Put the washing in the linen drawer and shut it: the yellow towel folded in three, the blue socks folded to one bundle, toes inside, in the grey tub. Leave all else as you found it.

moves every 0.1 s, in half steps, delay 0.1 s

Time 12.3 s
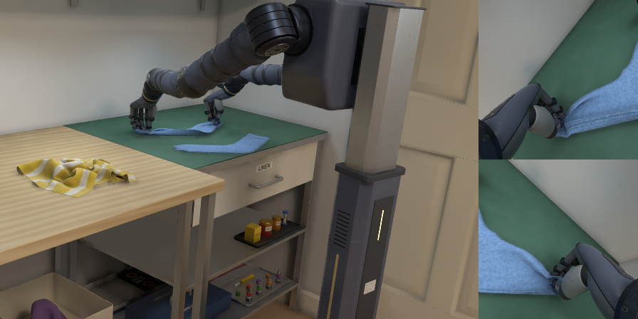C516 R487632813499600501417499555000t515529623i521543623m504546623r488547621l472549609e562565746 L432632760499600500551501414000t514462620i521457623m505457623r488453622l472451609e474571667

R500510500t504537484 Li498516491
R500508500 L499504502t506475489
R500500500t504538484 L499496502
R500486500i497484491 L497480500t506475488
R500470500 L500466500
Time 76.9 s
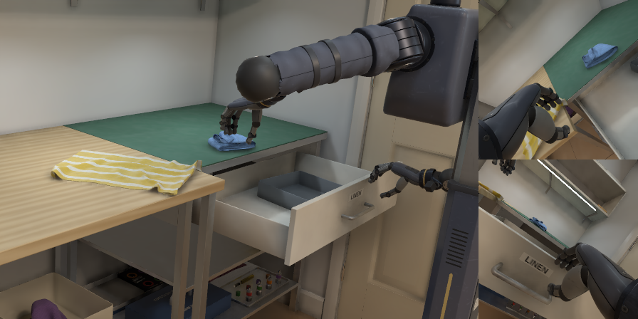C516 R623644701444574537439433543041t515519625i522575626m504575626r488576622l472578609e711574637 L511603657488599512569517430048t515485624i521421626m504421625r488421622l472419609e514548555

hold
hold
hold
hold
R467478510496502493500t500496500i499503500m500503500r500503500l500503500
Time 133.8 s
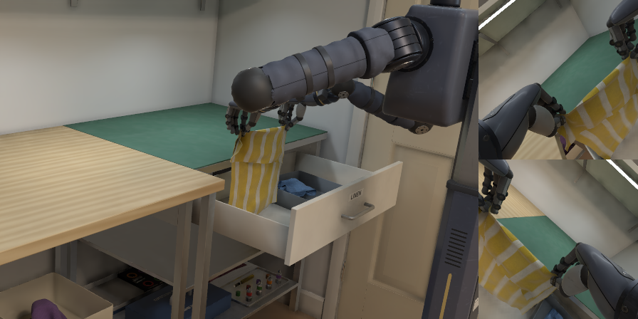C516 R546608715469594515415466541000t515533623i521546624m506547626r487547622l473549609e655595724 L511606675481594528553534422000t515465623i522451625m503455624r487453621l473451609e512556565

R536544474499500496500 L537546473496500495500e511514491
R537542473496500495500 L539544471495500497500
R537544473496500495500 L539544471496500498500
R536544474498500494500 L537546473496500498500
R536544474499500496500 L537546473496500495500
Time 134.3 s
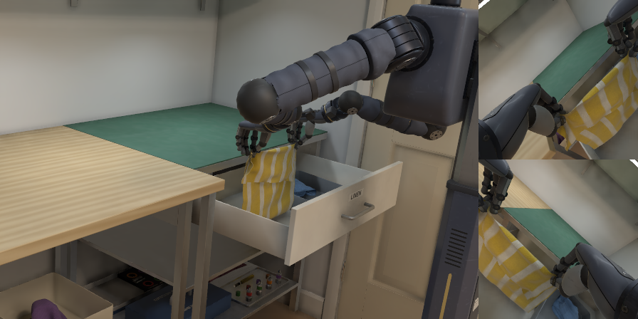C516 R554620709473595513414470542000t515533623i521546624m506547626r487547622l473549609e664597719 L521619668483595525554530421000t515465623i522451625m503455624r487453621l473451609e516561562

R536544471499500496500e532504485 L540546473496500495500
R537544473498500494500e531502486 L539546471496500498500
R536544474498500494500e531504484 L537546473496500498500
R537544473498500494500e531504484 L537546473495500497500
R537544473e529502482 L537546473495500497500
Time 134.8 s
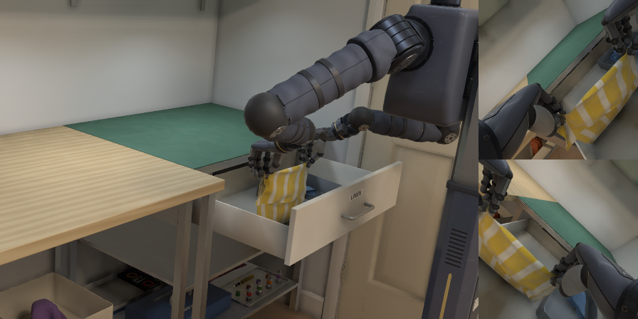C516 R564632701477597511413475542000t515533623i521546624m506547626r487547622l473549609e672599715 L531631661485597521555526420000t515465623i522451625m503455624r487453621l473451609e520568559

R534544475499500496500 L536544474495500497500
R527542482496500493500 L528542481493500495500
R515538492495500491500 L517540493492500494500e503512513
R490530516492500485500 L493532519486500491500e488506535
R469524541490500480500 L469526543484500488500e477500555
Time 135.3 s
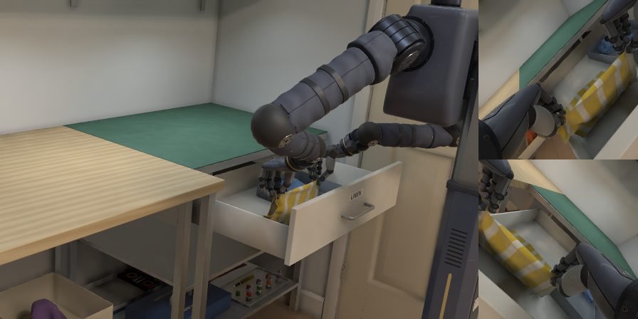C516 R572645696484598508411483543000t515533623i521546624m506547626r487547622l473549609e676599712 L539644655490599514556517419000t515464623i522451625m503455624r487453621l473451609e523573562

R458522553489500478500 L458522553481500487500e472494565
R457522551490500480500 L457524551480500486500
R460528546491500481500 L462528547482500486500
R463534540493500483500 L463532543485500489500
R464538537492500485500 L463538540486500491500
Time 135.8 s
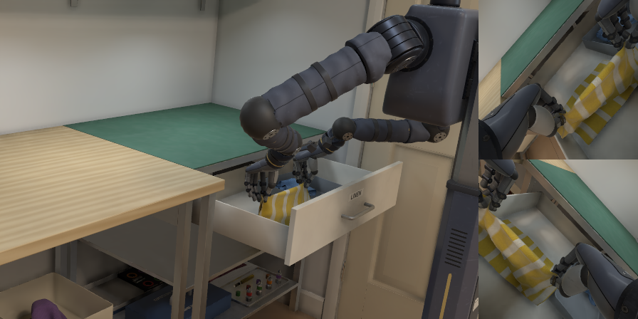C516 R563651707502600499410502544000t515533623i521546624m506547626r487547622l473549609e663598718 L530651667501600498557498418000t515464623i522451625m503455624r487453621l473451609e518572576

R464540537494500487500 L464542537488500492500
R468540533494500487500 L467542532488500492500
R473540527495500488500 L473542527489500494500e501500555
R479540519496500490500 L480540520492500494500
R485542513496500493500 L485540513492500494500
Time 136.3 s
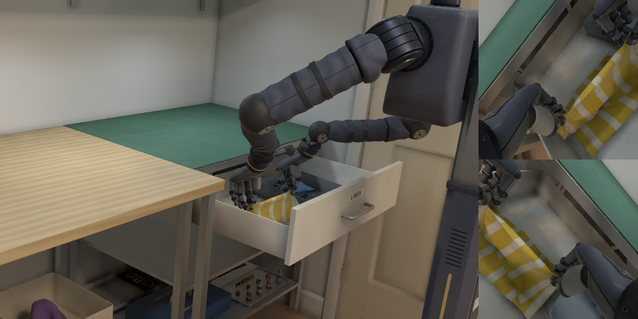C516 R555662716515599493411517543000t515533623i521546624m506547625r487547622l473549609e649597719 L521662676509599486556483419000t515464623i522451625m503455624r487453621l473451609e518573592

R488540511496500493500 L487540509493500495500
R487540509496500493500 L488540511493500495500
R488540511498500491500 L488542511492500497500
R489538509496500493500 L488538511493500495500
R494522505 L492522507
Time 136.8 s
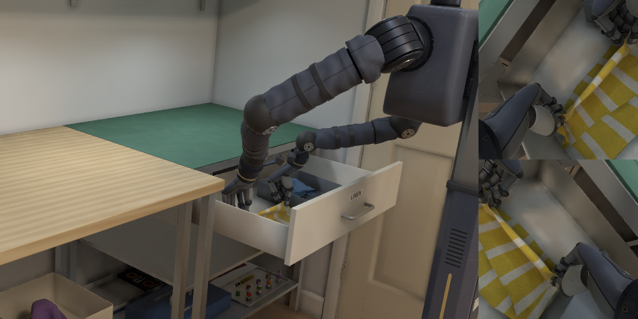C516 R551674719523597489413526542000t515533623i521546624m506547625r487547622l473549609e639597717 L518674679514597479555474420000t515464623i522451625m503455624r487453621l473451609e521576602

R498508501
R500500500502500499500 L502500499
hold
hold
hold
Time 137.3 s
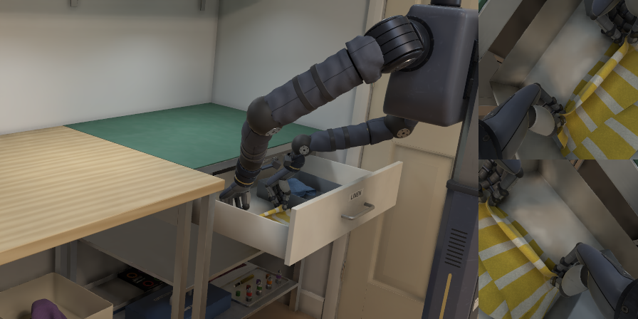C516 R551677720525596488414528542000t515533623i521546624m506547625r487547622l473549609e636597716 L517676680516596478554473421000t515464623i522451625m503455624r487453621l473451609e523577605

hold
L499500498
R500500500 L499502498
hold
hold
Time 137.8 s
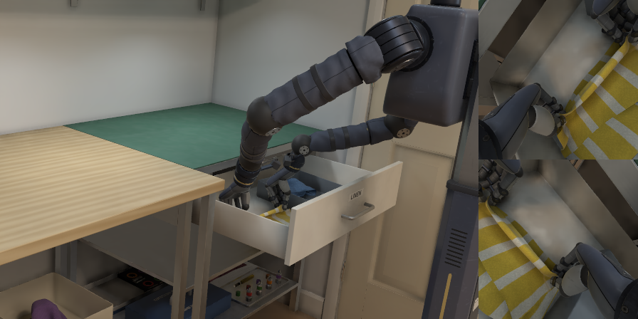C516 R551677720525596488414528542000t515533623i521546624m506547625r487547622l473549609e636597716 L517677680516596478554473421000t515464623i522451625m503455624r487453621l473451609e523577605

hold
R498500501t504532486i498485492m499492495r500502500l499502501 L498498501t504470486i497518491m502505496r500498501l499498500
R497500503t502515494i500504500m498504498r500508500l498508501 L497498503t502487495i499502498m501494500r499488502l497491501
R497498503t500496500i500517502m498517500r500517501l498520501 L495498504t500507500i500483500m500478501r500479501l498481501
R497498503t500487502i500524501m499520501r500519500l500521500 L497498503t500516502i500478500m500474502r500478500l500479500
R495496504t500481503i500522500m500516500r501513500l501514499 L497496503t500520502i499478499m501479500r501485499
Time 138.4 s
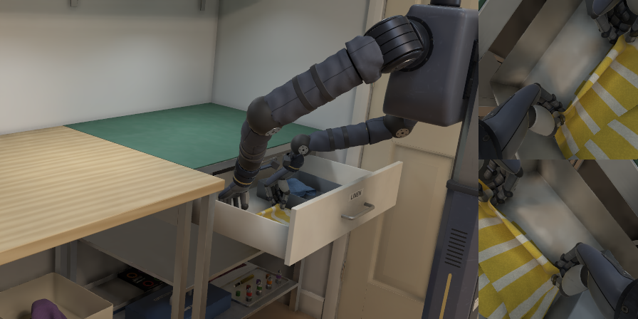C516 R550677721525596488414528542007t515535622i521557626m504558625r487559622l470563610e635597716 L516677680516596477554473421007t515464622i522443625m503441625r487438623l470438610e523577605

R495494504t500489501i500512499m500511500r501509499l501507499 L495494504t500511502i499489500m501491500l502492499
R494492505t500497500i500503500r500506499l501504499 L494492505t500503500l501496500
R494488505 L495488507t500499500i500501501
R495478504502500506500e509494513 L495478504503500503500l500499500
R500466503505500512500 L497466500508500506500
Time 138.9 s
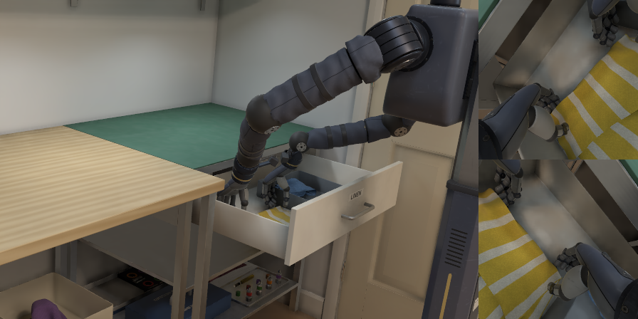C516 R548673722524596489413526542036t515521625i521572626m504572625r487573621l472575609e635596717 L515673682515596478554474420036t515479624i521428626m504427625r488427622l472425610e522576605

R504450499507500517500 L502450496515500511500
R511436491509500522500 L511436491520500514500e478484439
R523424480511500525500 L523426480522500516500e481484427
R536418471513500523500 L535418470522500516500e487486418
R543414467511500522500 L542412463522500516500
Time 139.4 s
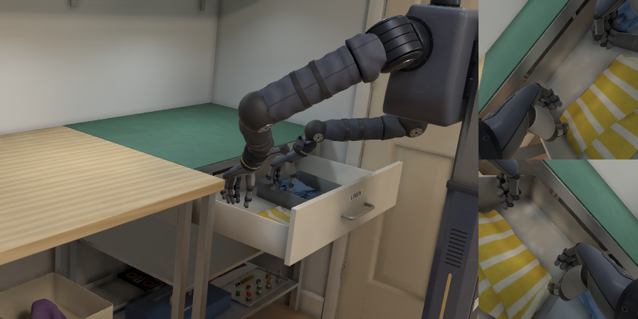C516 R551658720506600497410507544036t515521625i521572626m504572625r487573621l472575609e647596721 L517658679504600494556493418036t515479624i521428626m504427625r488427622l472425609e517572592

R542418466509500522500 L541416464520500514500
R526450478506500513500 L526450478512500508500
R509484492 L509484492
hold
hold
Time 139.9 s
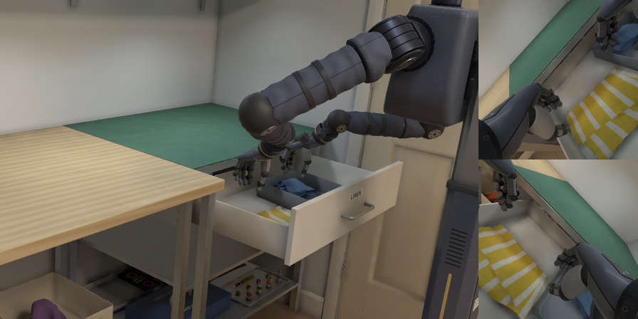C516 R557644714494600504410493544036t515521625i521572626m504572625r487573621l472575609e661597721 L524644674495600506556507418036t515479624i521428626m504427625r488427622l472425609e517570577

hold
R502498499
R502498499
L501500502
hold
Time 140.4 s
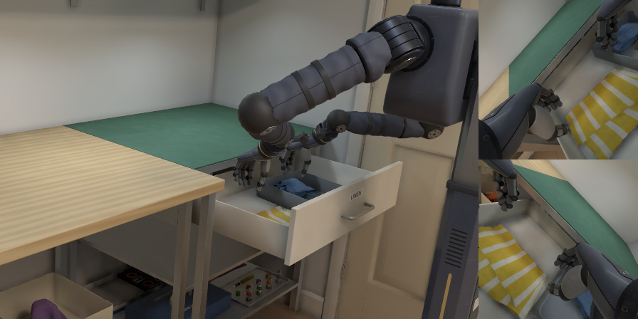C516 R557644714494600503410493544036t515521625i521572626m504572625r487573621l472575609e661597721 L524644674496600506556507418036t515479624i521428626m504427625r488427622l472425609e517570577

hold
R502498499 L502500499
hold
R517494501501502504500 L505514496495496494500
R548482503505508509500 L513540491485490486500
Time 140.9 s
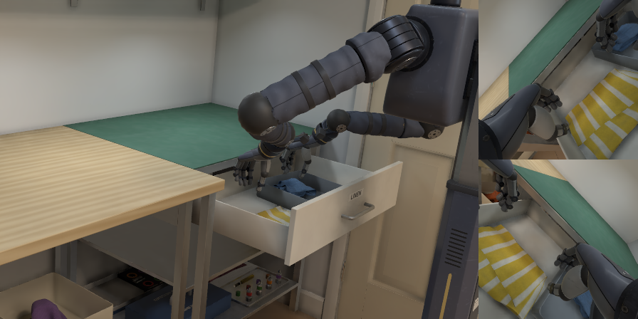C516 R558644714494600503410493544036t515521625i521572626m504572625r487573621l472575609e661597721 L524644674496600505557506418036t515479624i521428626m504427625r488427622l472425609e517571577

R572474503506510513500 L519558488478484482500e506516534
R578470503506512513500 L522564486477482480500e507518539
R575472503508512512500 L519564486477482480500
R571474502508512512500e577474496 L519564486477484480500
R557478501505510509500 L515562490481486485500
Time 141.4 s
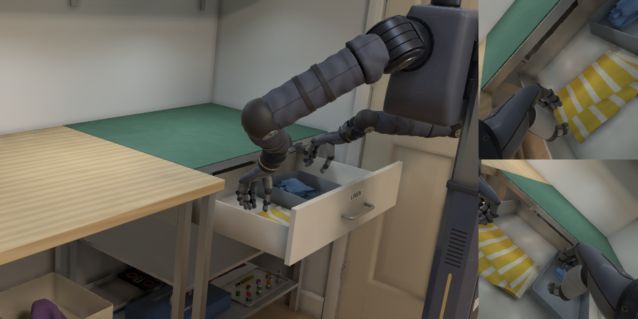C516 R576637715483598511417480552036t515521625i521572626m504572625r487573621l472575609e681593719 L530661669515598486567480429036t515479624i521428626m504427625r488427622l472425609e519575585

R534486502502506506500 L510556494489492491500
R515496502 L503548497
L499540498
L500534500500500500500
L500526500
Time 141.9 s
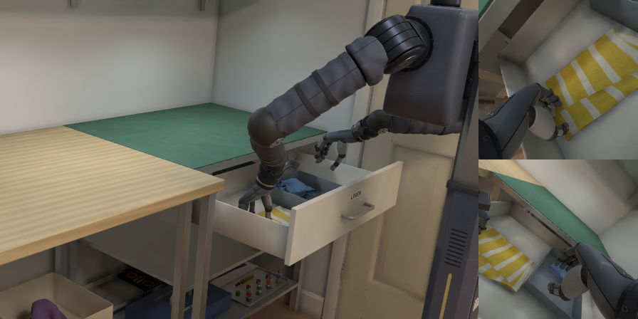C516 R583634715480597513420476554036t515521625i521572626m504572625r487573621l472575609e690589719 L532674668521596480569471434036t515479624i521428626m504427625r488427622l472425609e524581591

R500500500 L500516500
L500506500
Li500499500
hold
Li500498500m499500500
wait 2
R498500501 Li501498500
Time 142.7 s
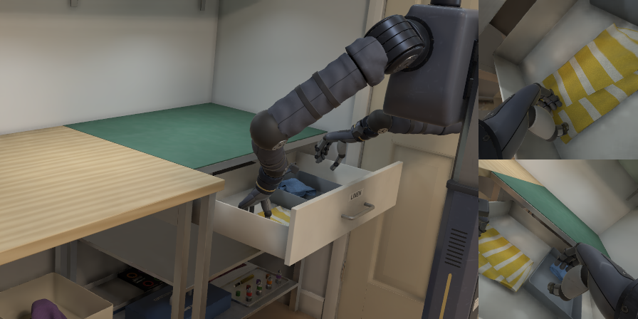C516 R583634715480597513419476554036t515521625i521572626m504572625r487573621l472575609e690589719 L532677668521596480569471434035t515479624i521429625m504428625r488427622l472425609e525582592

hold
Lm500499500
Li500497500
hold
L502502499i500497501
L507502496500496500500m501499501
L514502495500492500500
R500502500 L520502493498490501500e504504502
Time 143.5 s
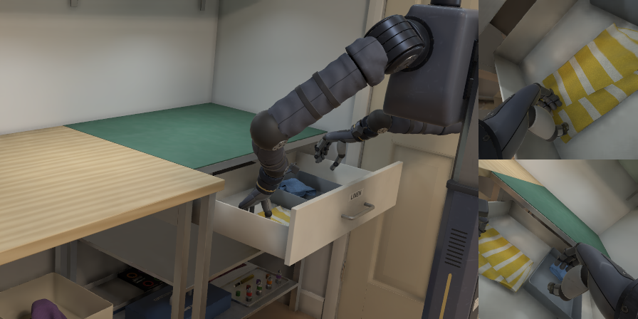C516 R582634715480597513419476554036t515521625i521572626m504572625r487573621l472575609e690589719 L532677668521596481570471435036t515479624i521427625m504427625r488427622l472425609e525583592

L520504493499492498500
L513504497499496498500i501499500m500501500
hold
hold
Li500499500
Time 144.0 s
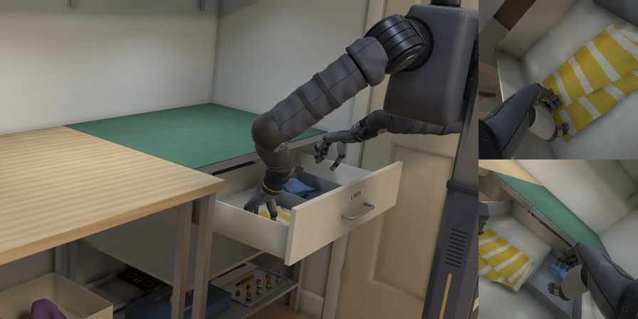C516 R582634715480597513419476554036t515521625i521572626m504572625r487573621l472575609e690589719 L536677667522596482574471439036t515479624i522427625m504428626r488427622l472425609e526583592

Lm499500500
Rt500497501i500505501m500496498r500499500
Rt500487502i498516502m501483487r501488495l501494499
Rt500475500i496526500m501475471r501474478l504477491 Li500499501
Rt500472497i495525497m502477456r502471459l507464469
Rt500479497i496517496m501488468r503482455l506472459
Rm501497481r502494469l502490465 Li500499500
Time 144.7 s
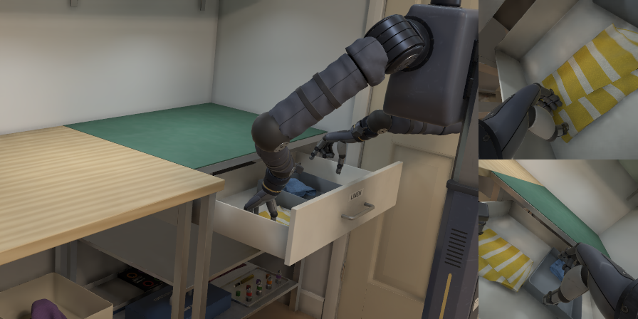C516 R582634715480597513419476554067t515491624i516603625m506543582r490541580l479539580e690589719 L536677667522596482573471439036t515479624i521428626m504428625r488427622l472425609e526583592

Rm501500493r500499487l500500481
Rr500500495l500500495
Rt500504501i500496501m500500498l500500497 L502498496
Rt500512502i500488502r500500499 L503476497
Rt500516501i500489501l500501498 L501450502
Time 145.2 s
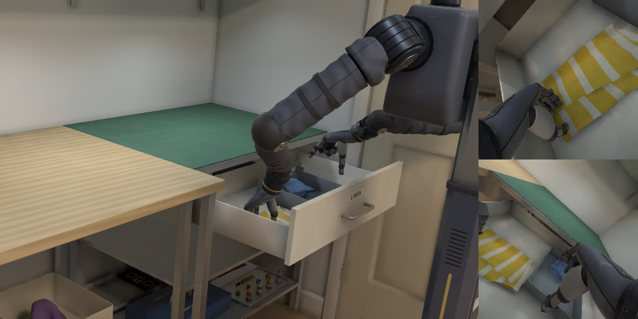C516 R582634716480597513419476554068t515490624i515603625m506543574r490540566l479538561e690589719 L536676667522596481573471439036t515479624i521427626m504428625r488427622l472425609e526583592

Rt500513500i500487500 L501432502503500503500
Rt500510500i500488500 L500424497505500506500i500501500
Rt500511500i500487500 L499412490508502509500e474466467
Rt500512500i500491500m500500499r500500499l500500499 L498402486512504514500e471460461
Rt500502500i500498500m500501500r499500500 L497398484513506515500
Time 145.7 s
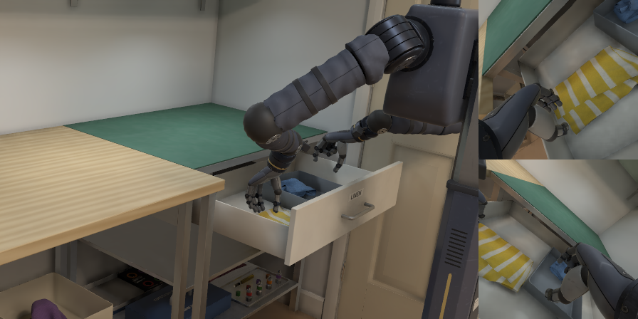C516 R582634716480597513419476554037t515511625i515582625m506543574r490540566l479539560e690589719 L536655666517598486574478437036t515479624i521428626m504428626r488427622l472425609e521577585

Rt500503500i500495500m500501500 L497400481513506515500
R497500497t501515498i501482498m500500498r500501498l501500498 L491404478513506515500
R492500491499498498500t500502500i500496500m500499500r501500500l501500500 L483410475512506514500
R485502483499496498500t500497500i500506500 L471422467511508512500e485448444
R479502476496494498500i499511501m500500502 L459434459509510511500
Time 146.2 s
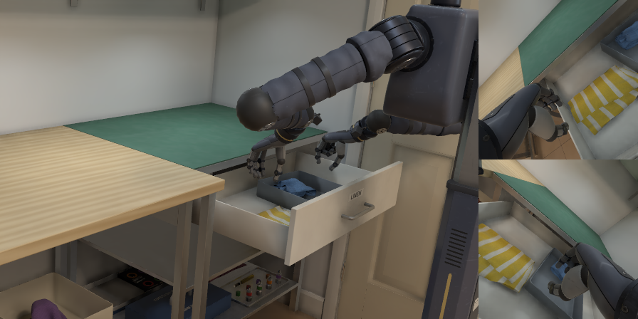C516 R581635714480597513419477553021t515520624i516571625m506543573r490540565l479539558e689590719 L532630660502600498572497431036t515479624i521428626m504428626r488427622l472425609e516567573

R471504467495492497500l500500501 L445444450507510508500
R466504461493490495500 L436454442507510505500
R463506458493490495500 L430460439507510505500
R460506455493488495500 L427462439505510506500
R458508452493488495500 L434466443504510505500
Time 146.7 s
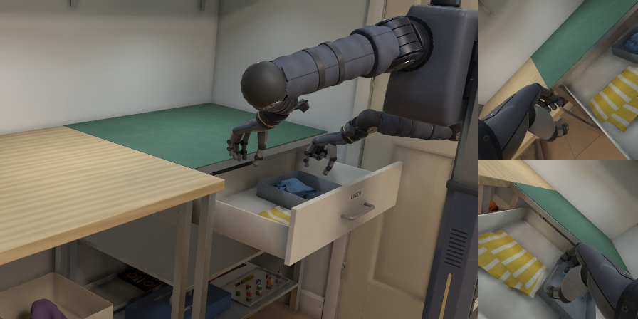C516 R573636704483598506414482548032t515515624i515579626m506543575r491540566l479539560e680595716 L515616646496600505565507424036t515479624i521428626m504428626r488427622l472425609e516550550

R456510450493488495500e446520487 L445472453505510503500
R451516442490488495500e440520483 L462480469
R445522434490486495500e435522477 L478490482501502502500
R438526429489486496500e431520470 L491496492
R437526428488486495500
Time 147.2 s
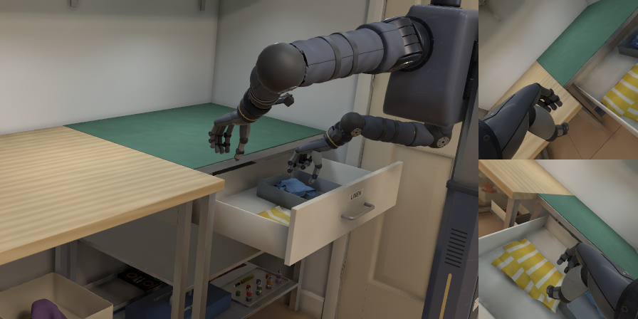C516 R559641688488599496408490538032t515515624i515579626m506543575r491540566l479539560e665601712 L504610637493599508560511421036t515479624i521428626m504428626r488427622l472425609e522539537

R438528427488486495500
R442532431490486495500
R450540443492486497500
R456548453493488498500
R464556462493490498500
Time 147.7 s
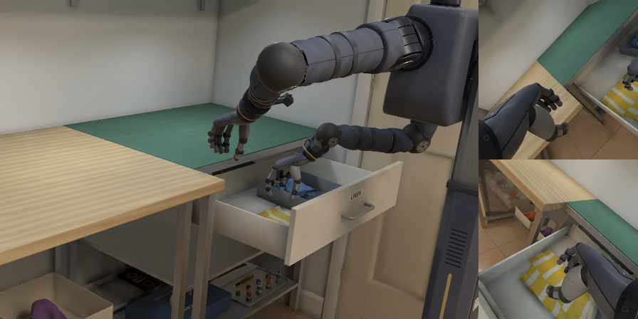C516 R543650670494599486403497526032t515515624i515579626m506543575r491540566l479539560e646605703 L504610637493599508560511421036t515479624i521428626m504428626r488427622l472425609e523539537

R468558467493490498500
R471560470494490500500e463496485
R472558474494492500500
R484536485
R495512494498498501500
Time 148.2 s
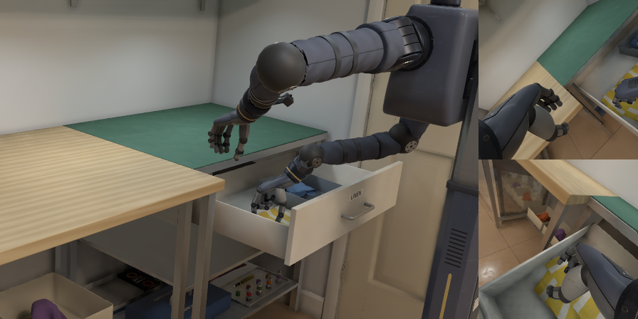C516 R535666662497598480402501518032t515515624i515579626m506544575r491540566l479539560e635604697 L504610637493599508560511421036t515479624i521428626m504428626r488427622l472425609e523539537

R500500500
hold
hold
hold
L498500501
L498500501
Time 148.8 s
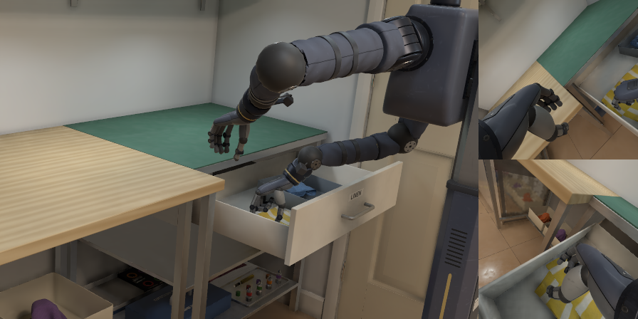C516 R534666661496598480401500517032t515515624i515579626m506544575r491540566l479539560e634604696 L504610637494599508560510421036t515479624i521428626m504428626r488427622l472425609e523539537

hold
hold
R496504498493508492500t500506500i500495500
R492510497488514486500
R489510496487516485500t500506500i500494500
R488510495485518486500t500504500i500494500
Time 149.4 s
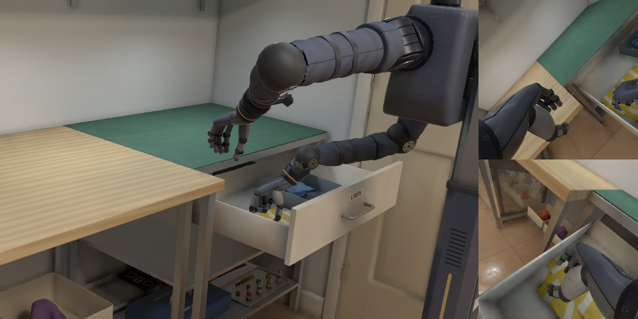C516 R534667661500597475403506522026t515519624i515576626m506543575r491540566l479539560e632604695 L504610637493599508560511421036t515479624i521428626m504428626r488427622l472425609e522539537

R487510498484518485500t500504500i500495500
R489510496485516483500t500504499i500495499m500500499
R490512498488514486500t501513497i502486497m500500497r499501498l500500498e472490498
R493514498491512489500t500502499i500496499m500500499r499500500l500500499e473488508
R496518498495508494500t500507499i501492499m500500499r500500498l500500498e478490509
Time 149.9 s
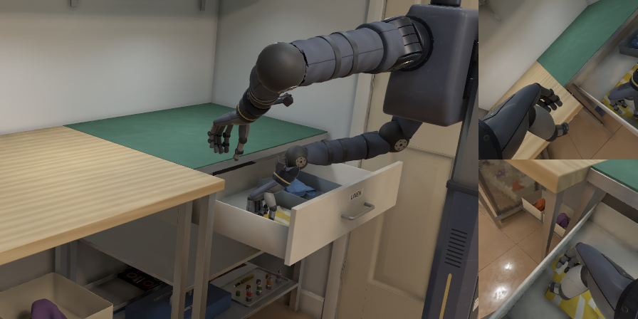C516 R531671659509592461410524536009t516530623i516563624m506543573r490540565l479539559e624602692 L504611637493599508560511421036t515479624i521428626m504428626r488427622l472425609e522539537

R496520498t499494502i499507502m500500502r500500501l500500501e486492505
R499522498i499506501e489494502 L500500500
R500522500r500500502e490494501
R500524500e490494501
R500522500e489494499
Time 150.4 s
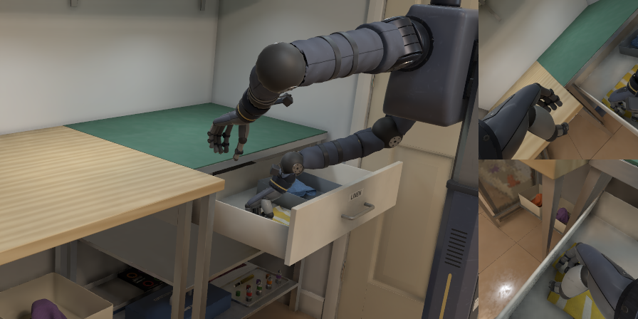C516 R530676659509591459411526537016t515525625i515568625m506543574r490540566l478539559e620600693 L504610637493599508560511421036t515479624i521428626m504428626r488427622l472425609e523539537

R500512500e493498501
hold
Ri499504501
hold
R504506499i499505501
R509506498
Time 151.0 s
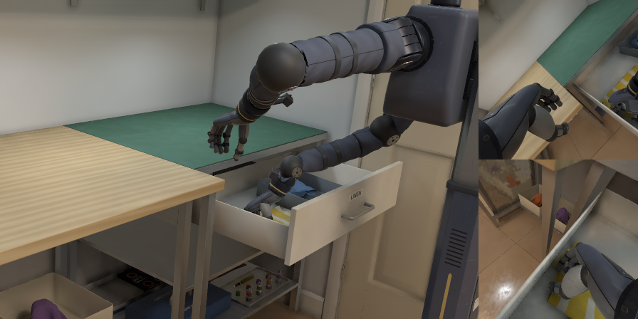C516 R530678659509591459411525537015t515524625i515566625m506543574r490540566l478539559e619599693 L504611637493599508560511421036t515479624i521428626m504428626r488427622l472425609e522539537

R513506494i499506502e505500506
R516508491e504498510
R517508493i499505501e505500509
R519510494e508504506
R519510494
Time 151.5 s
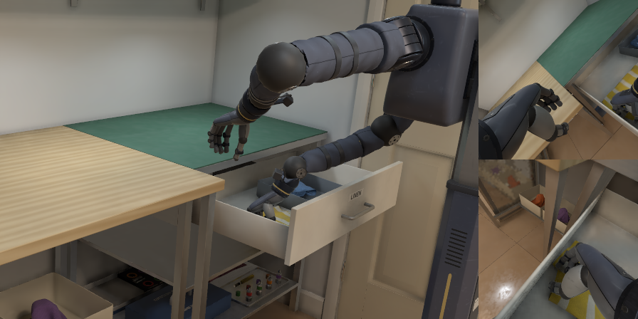C516 R532677657508591459411524538017t515524625i515570626m506543574r490540566l478539559e620599695 L504610637493599508560511421036t515479624i521428626m504428626r488427622l472425609e522539537

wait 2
R507510499
hold
R507508499t500497500i498507500
R506496500t500493500i498511500
R504486502502502499500i499512500
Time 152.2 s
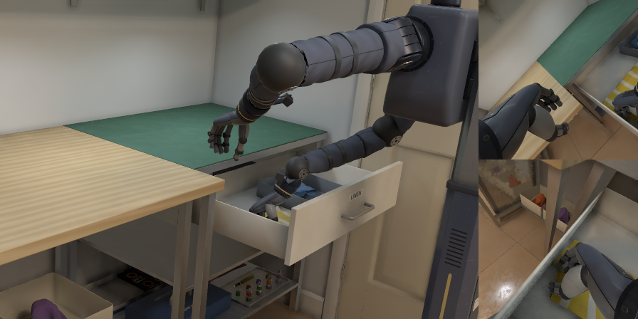C516 R533677656508591459411525537019t515523625i515572626m506543574r490540566l478539559e622600696 L504611637493599508560511421036t515479624i521428626m504428626r488427622l472425609e522539537

R491484508504510507500
R481488512508516515500i501500500
R474494515510522518500i501496500
R472498517512524519500i501495500e503504479
R472502517513524521500e495500486
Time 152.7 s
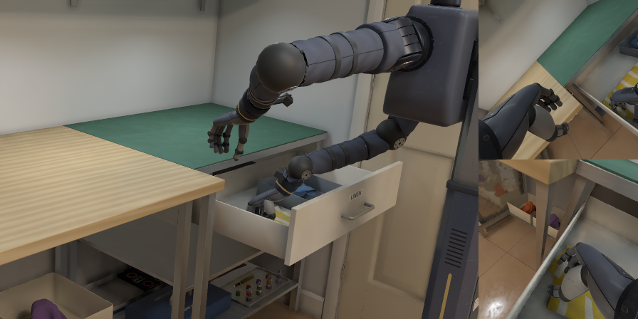C516 R529675660494593465415513550029t515517625i515579626m506543574r490540566l478539559e624602694 L504610637493599508560511421036t515479624i521428626m504428626r488427622l472425609e523539537

R472500517512522519500e492500485
R482498510506514513500e495500488
hold
hold
hold
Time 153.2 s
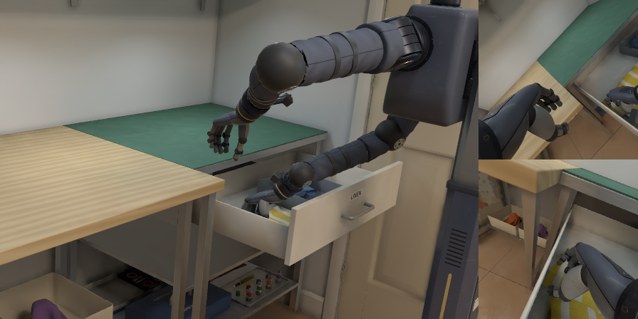C516 R524674663479594473421500561028t515517625i515577626m506543574r490540566l478539559e623601691 L504610637493599508560511421036t515479624i521428626m504428626r488427622l472425609e523539537

R493506501500502500500t500503500i500496500
R486512502t501508499i501491499m500500498r500500498l500500499e479492494
R486514502500502500500t500503499i500496499m500500499r500500499l501500500e476490497
R491516502t500499500i500501500m500500501r500500501e480492499
R498518501m500500501r500500501l500500501e486492496
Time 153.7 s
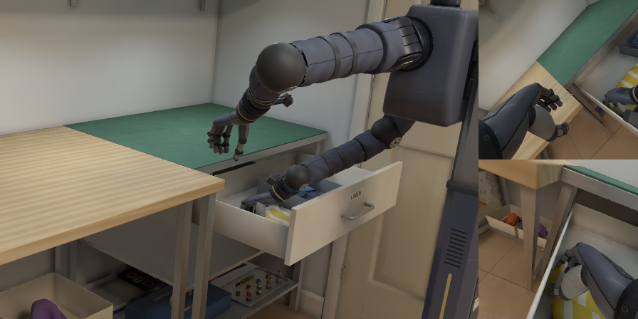C516 R521677663479594473422500563020t515522624i516571625m506543573r490540565l479539559e620600690 L504611637494599508560510421036t515479624i521428626m504428626r488427622l472425609e522539537

R501514502e489494496
R502510499e493496498
R503508500i499502500
hold
Ri499502500
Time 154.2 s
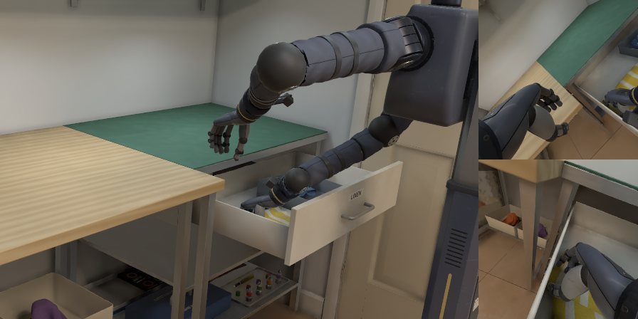C516 R521679663478594473422500563023t515520624i515573625m506543574r490540566l478539560e617599690 L504611637493599508560511421036t515479624i521428626m504428626r488427622l472425609e522539537

Rt500505500i499498500
R501508502i500497501
R500508503t500505500e491496502
R500508503t500504500i500496500e490494506
R501508504t500504500i500495500e490494506
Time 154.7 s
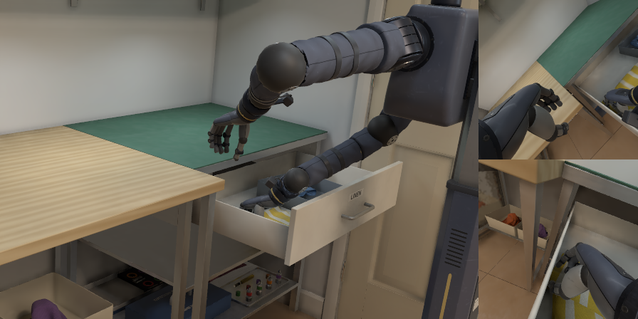C516 R520679663478594473422499562017t515524624i515570626m506543574r490540566l478539560e617599690 L504610637493599508560511421036t515479624i521428626m504428626r488427622l472425609e522539537

R501508504t500504500i500495500e490492504
R501508504t500504500e490492504
R500508503t500504500i500495500e490494504
R500508503t499504500i500495500e490496504
Rt499504500i500495500e493496501
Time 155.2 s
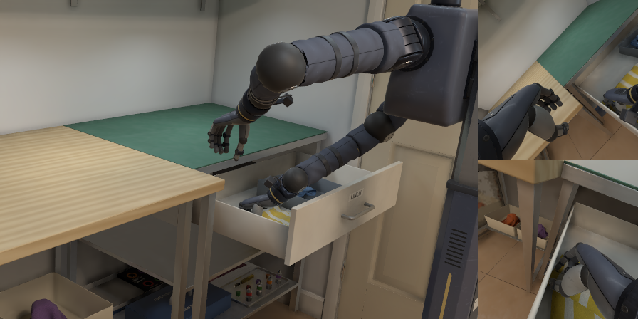C516 R519679664478594473422499563007t516531625i516562625m506543574r490540566l478539560e614596692 L504611637493599508560511421036t515479624i521428626m504428626r488427622l472425609e522539537

R501508504t499505500i500495500
R500508503t499505500i500495500
Rt499505500i500496500
R501508502t499505500i500496500
R501508504t500506499i501496500
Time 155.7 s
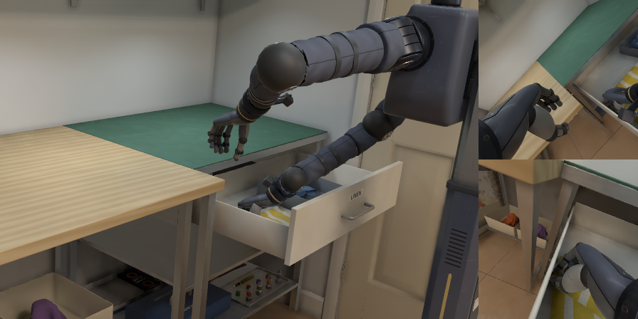C516 R519679664478594473422500562000t516536625i516556625m506543574r490540566l478539560e613596692 L504610637493599508560511421036t515479624i521428626m504428626r488427622l472425609e522539537

R501508504t500506499i501495500
Rt499507499i500495499
R501508502t499502500i500494499
Rt500509497i501492497
R503506503t502523491i504478491m500500498r500501498l501500498
R503502503t504536482i507466481m500500497r500500497
